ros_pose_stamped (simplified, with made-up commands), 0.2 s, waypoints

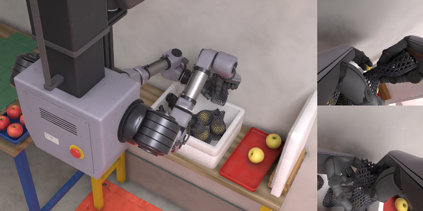R 612 -172 226, -10 17 -98, 99 -11 -11, 4, tips 15 36 125, 21 55 126, 5 55 125, -11 40 64, -27 38 58. L 609 -163 197, -49 -86 -12, -85 45 25, 76, tips 15 0 125, 24 -91 125, 5 -92 125, -11 -40 66, -27 -38 59. Base. Camera -654 -622 1376, 63 36 -69, 52 -85 3
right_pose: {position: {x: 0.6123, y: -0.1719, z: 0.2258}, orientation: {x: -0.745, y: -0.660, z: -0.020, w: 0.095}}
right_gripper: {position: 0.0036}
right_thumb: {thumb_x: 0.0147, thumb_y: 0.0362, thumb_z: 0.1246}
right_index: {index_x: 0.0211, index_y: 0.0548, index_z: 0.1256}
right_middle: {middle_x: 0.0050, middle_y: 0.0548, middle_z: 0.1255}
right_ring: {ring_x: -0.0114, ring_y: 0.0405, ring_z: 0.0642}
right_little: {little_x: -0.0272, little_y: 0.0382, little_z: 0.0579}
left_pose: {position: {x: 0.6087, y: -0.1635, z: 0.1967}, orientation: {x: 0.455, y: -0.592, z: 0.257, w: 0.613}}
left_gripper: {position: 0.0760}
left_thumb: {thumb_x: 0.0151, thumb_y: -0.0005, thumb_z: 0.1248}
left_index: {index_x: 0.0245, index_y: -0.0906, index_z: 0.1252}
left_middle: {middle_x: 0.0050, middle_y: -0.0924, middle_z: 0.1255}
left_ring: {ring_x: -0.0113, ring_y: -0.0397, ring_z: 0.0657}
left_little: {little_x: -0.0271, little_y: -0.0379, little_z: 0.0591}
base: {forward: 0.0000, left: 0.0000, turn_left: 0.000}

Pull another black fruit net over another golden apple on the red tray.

right_pose: {position: {x: 0.6121, y: -0.1720, z: 0.2258}, orientation: {x: -0.748, y: -0.657, z: -0.022, w: 0.090}}
right_gripper: {position: 0.0013}
right_thumb: {thumb_x: 0.0150, thumb_y: 0.0386, thumb_z: 0.1238}
right_index: {index_x: 0.0212, index_y: 0.0535, index_z: 0.1252}
right_middle: {middle_x: 0.0050, middle_y: 0.0551, middle_z: 0.1253}
right_ring: {ring_x: -0.0114, ring_y: 0.0404, ring_z: 0.0643}
right_little: {little_x: -0.0272, little_y: 0.0383, little_z: 0.0571}
left_pose: {position: {x: 0.6088, y: -0.1630, z: 0.1971}, orientation: {x: 0.453, y: -0.593, z: 0.258, w: 0.614}}
left_gripper: {position: 0.0582}
left_thumb: {thumb_x: 0.0151, thumb_y: -0.0105, thumb_z: 0.1248}
left_index: {index_x: 0.0235, index_y: -0.0806, index_z: 0.1252}
left_middle: {middle_x: 0.0050, middle_y: -0.0814, middle_z: 0.1255}
left_ring: {ring_x: -0.0114, ring_y: -0.0402, ring_z: 0.0652}
left_little: {little_x: -0.0271, little_y: -0.0378, little_z: 0.0581}
base: {forward: 0.0000, left: 0.0003, turn_left: 0.000}
